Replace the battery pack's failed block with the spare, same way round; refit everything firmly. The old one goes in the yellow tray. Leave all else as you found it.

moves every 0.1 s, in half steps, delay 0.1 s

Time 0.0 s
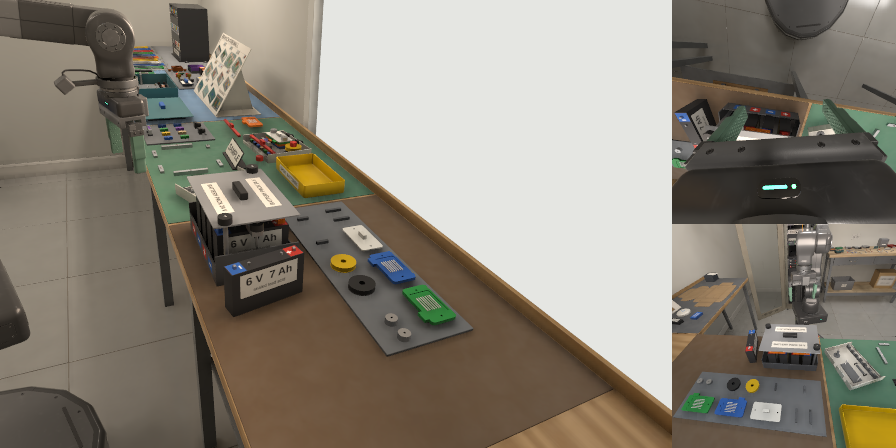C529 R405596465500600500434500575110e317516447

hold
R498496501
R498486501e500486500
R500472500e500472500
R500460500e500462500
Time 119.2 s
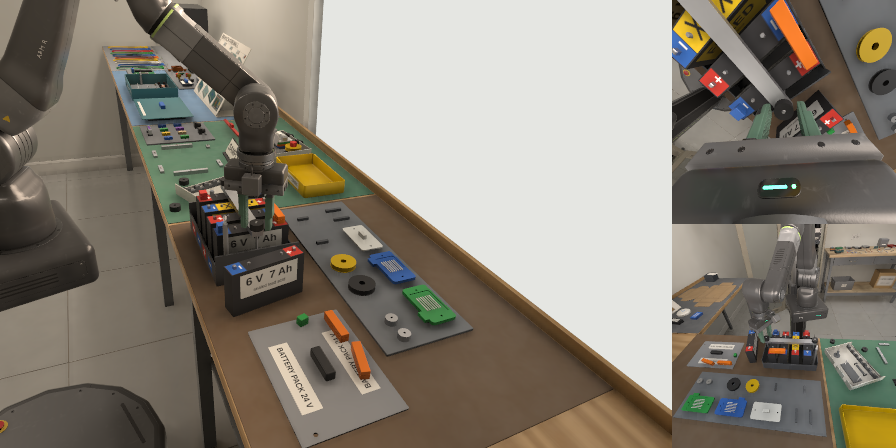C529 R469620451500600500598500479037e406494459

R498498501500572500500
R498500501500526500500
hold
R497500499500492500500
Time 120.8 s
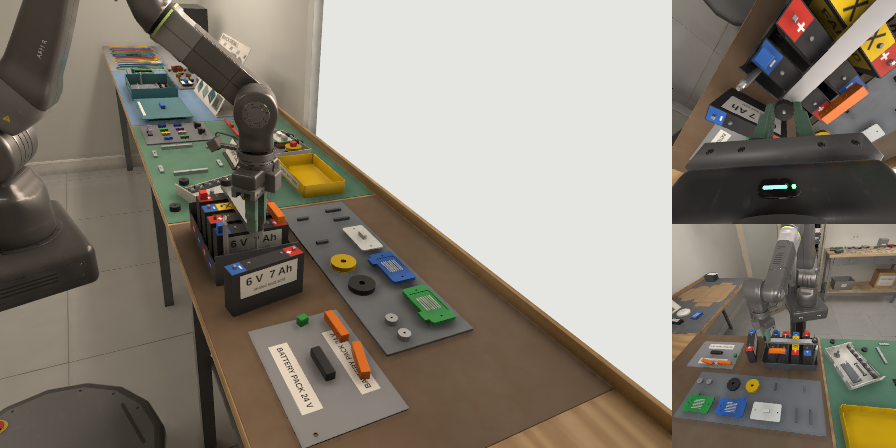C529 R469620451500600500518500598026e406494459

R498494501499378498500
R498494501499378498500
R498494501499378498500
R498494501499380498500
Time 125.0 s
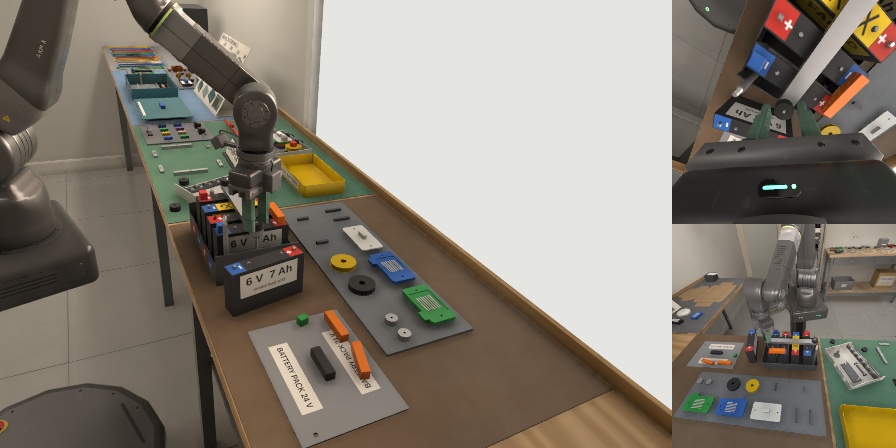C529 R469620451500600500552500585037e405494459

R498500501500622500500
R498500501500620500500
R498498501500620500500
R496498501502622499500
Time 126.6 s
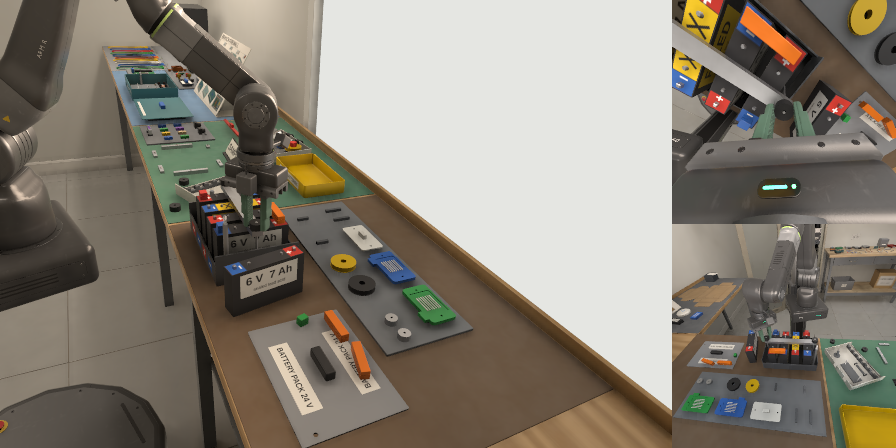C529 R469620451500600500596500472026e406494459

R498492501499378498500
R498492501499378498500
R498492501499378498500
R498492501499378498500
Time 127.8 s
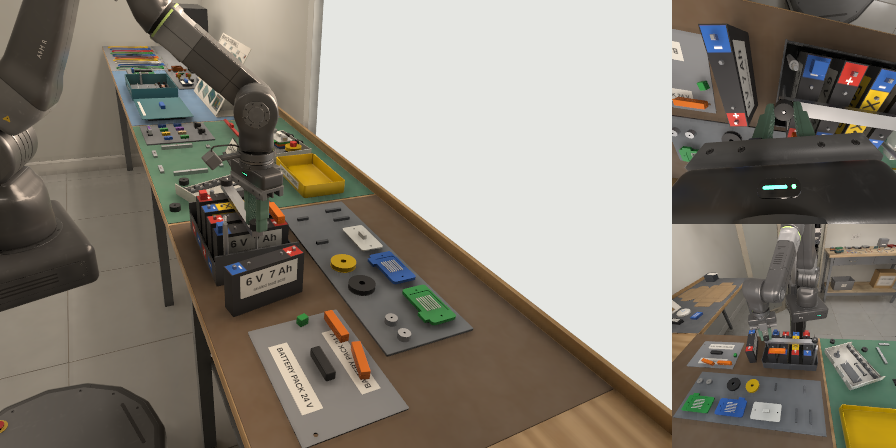C529 R469620451500600500426500568026e406494459

R498492501500378500500
R498492501500378500500
R498492501500378500500
R498492501500378500500
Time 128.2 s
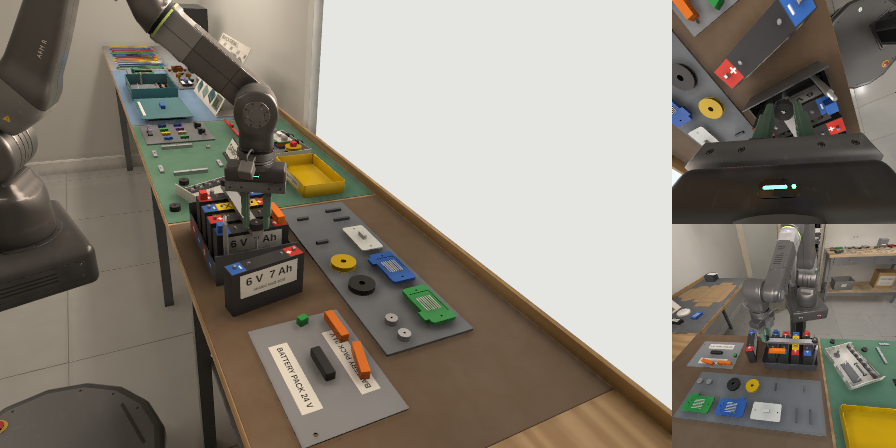C529 R469620451500600500401500484026e406494459

R498492501500378500500
R498492501500378500500
R498492501500378500500
R498492501500388500500
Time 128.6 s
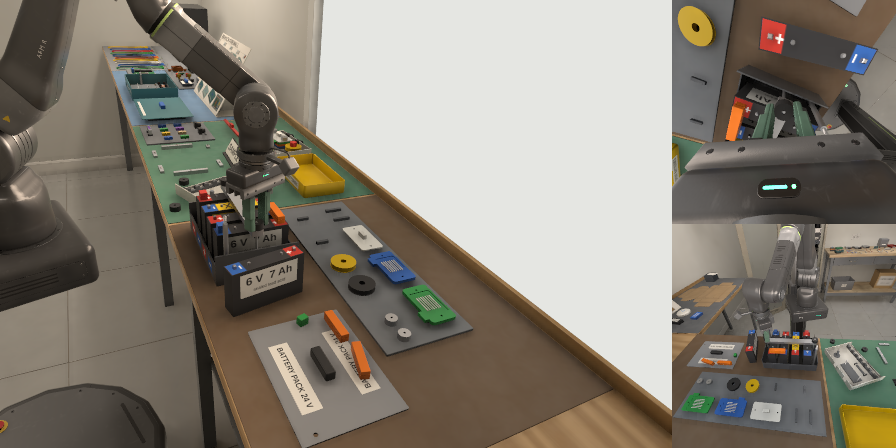C529 R469620451500600500451500413026e406494459

R498492501500428500500
hold
hold
hold
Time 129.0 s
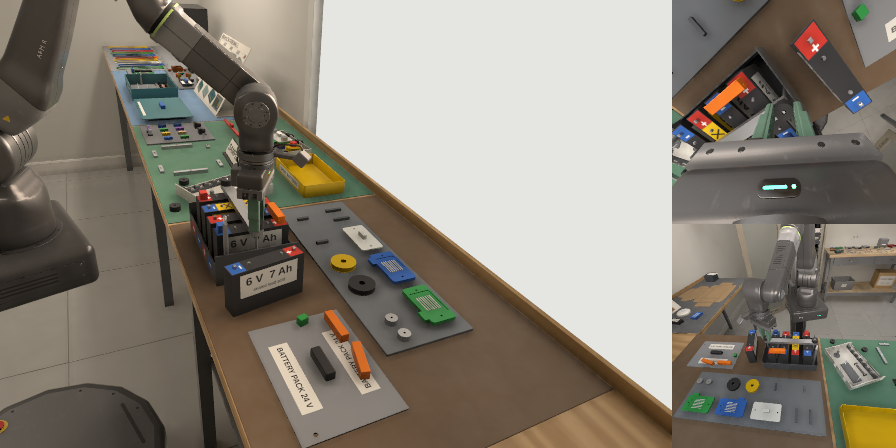C529 R469620451500600500492500400026e406494459

R498492501499500498511
hold
hold
hold
R496500499501528502500
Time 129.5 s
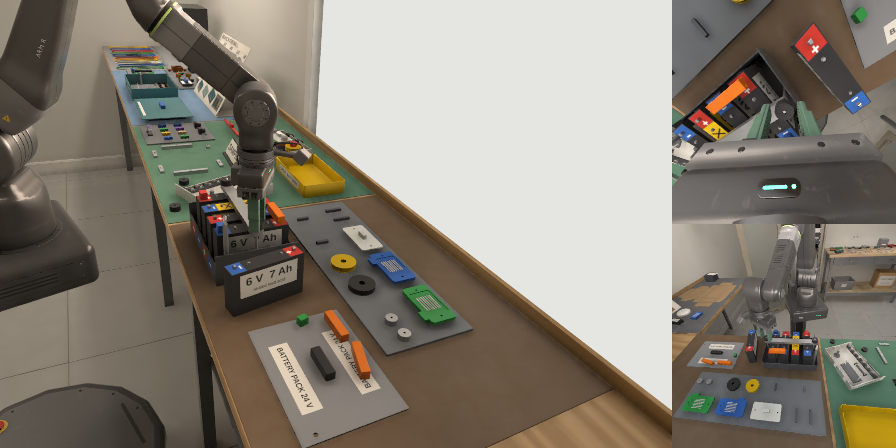C529 R469619452501600500492500400037e405493458

R496502499501576502500
R496500499500610500500
R496500501500620500500
R498498501500620500500
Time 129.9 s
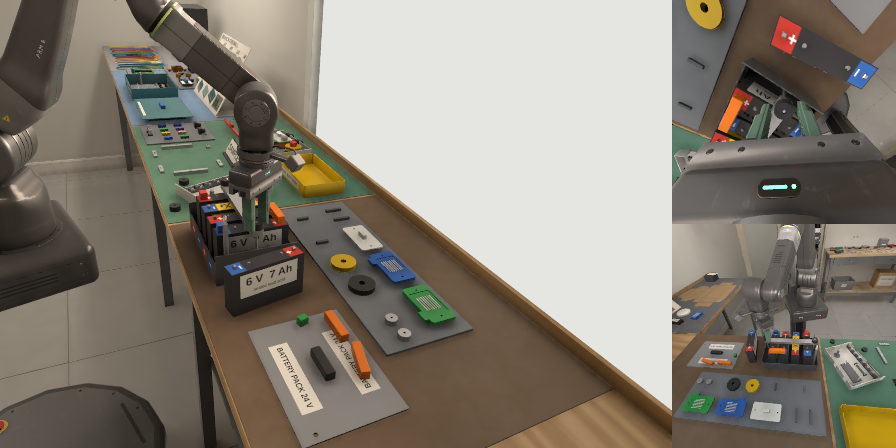C529 R469619451500600500448500415037e405494458

R498500501500620500500
R498498501500622500500
R496498501500622500500
R497498499500622500500
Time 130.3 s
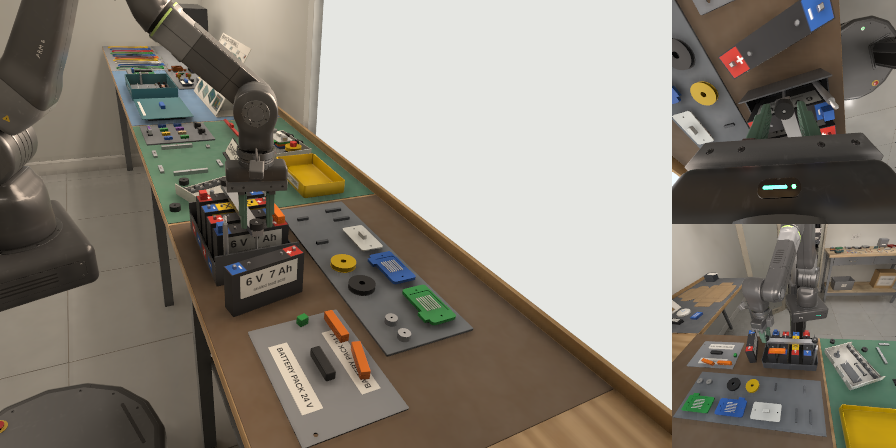C529 R469619451500600500401500487037e405494458

R497500499500622500500
R498500501500622500500
R496498501500622500500
R496498501500622500500
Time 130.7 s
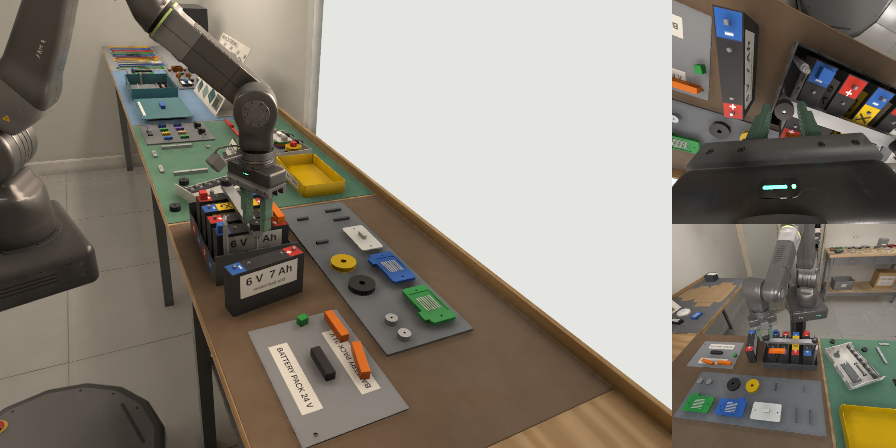C529 R469620451500600500428500570037e405494459

R498498501500620500500
R498500501502620499500
R497500499502622499500
R497498499500622500500
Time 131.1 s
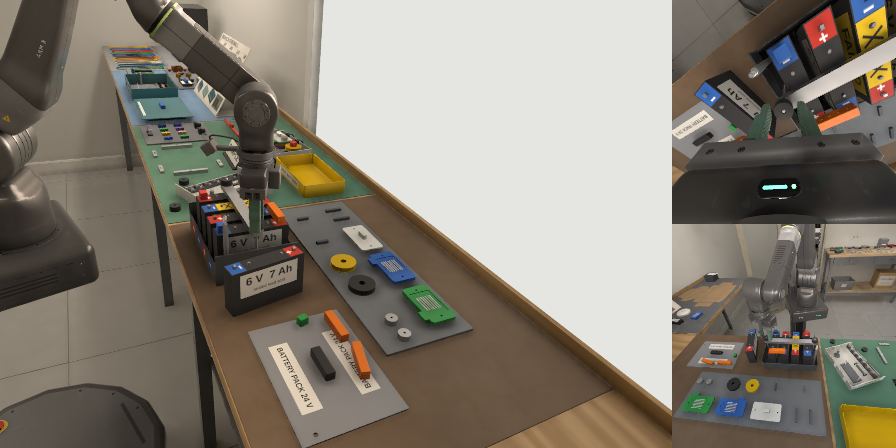C529 R469620452500600500509500600037e405494459

R498498501500622500500
R496500501500622500500
R496500501500622500500
R498498501500620500500
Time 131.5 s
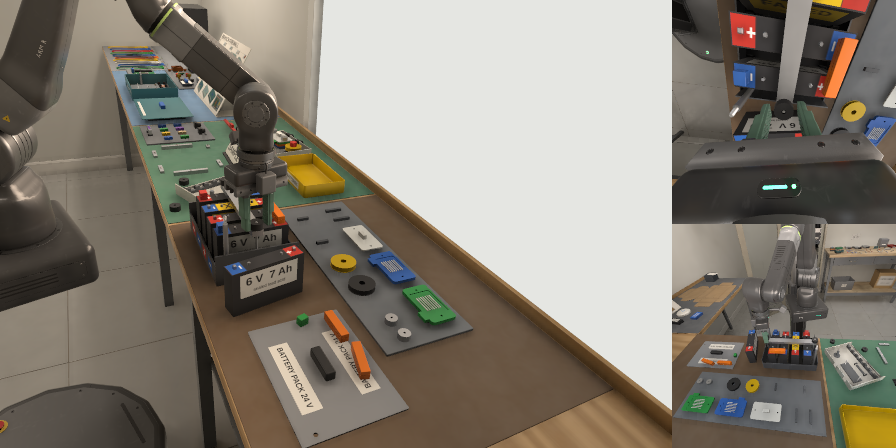C529 R469620451500600500584500554037e405494459

R498498501502620499500
R497498499502594499463
R497498499500548500500
R498498501
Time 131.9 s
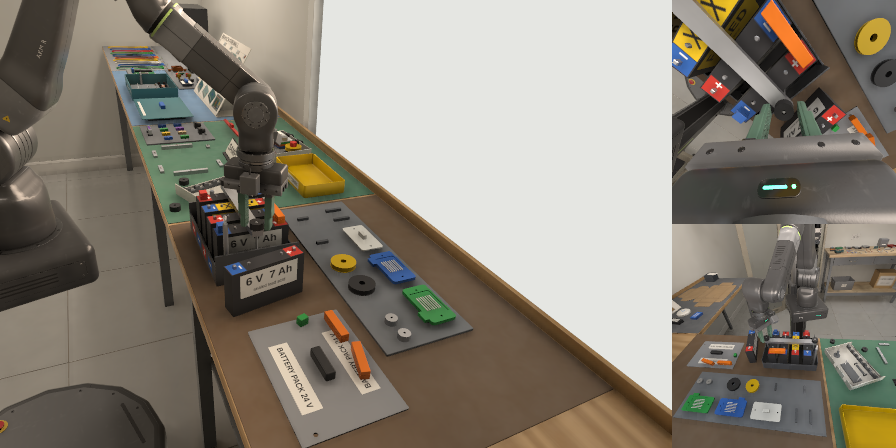C529 R469620451500600501597500476037e405494458

hold
hold
hold
R498498501499474498500
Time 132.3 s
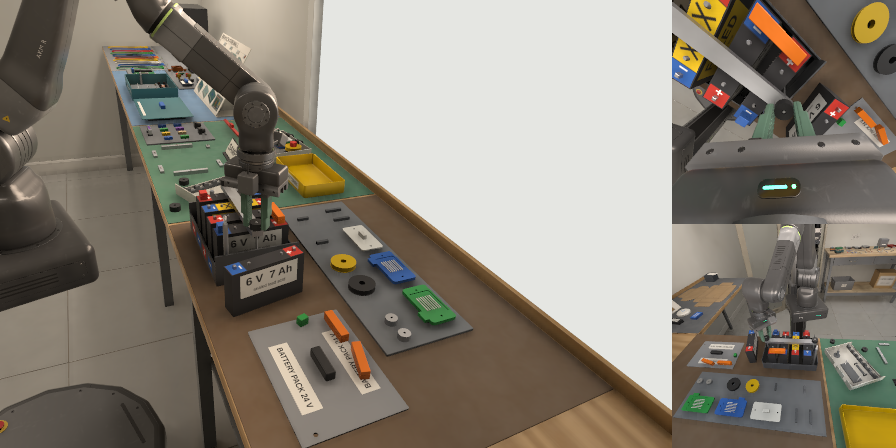C529 R469620451500600500595500470027e406494458

R498496501499426498500
R498496501500390500500
R498494501500380500500
R498494501499378498500
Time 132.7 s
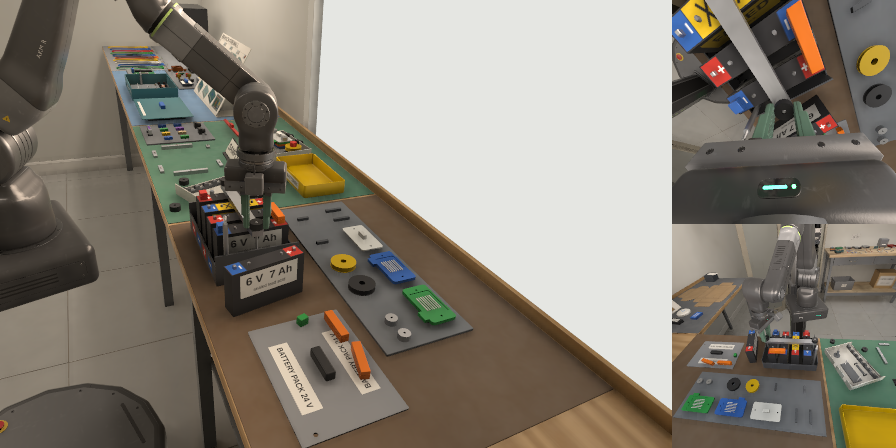C529 R469620451500600500599500516027e405494458

R498494501499378498500
R498494501500378500500
R496494501500378500500
R496494501499378498500
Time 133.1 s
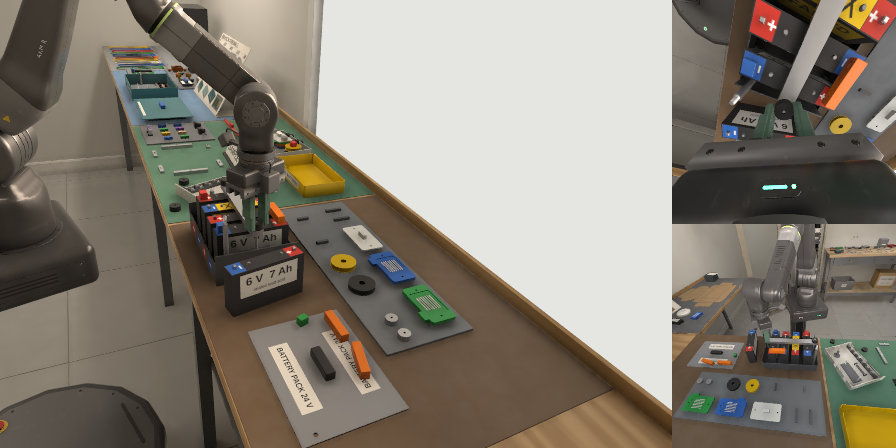C529 R469620451500600500549500587027e405494459

R496494501500378500500
R496494501500380500500
R498494501500380500500
R498494501500378500500
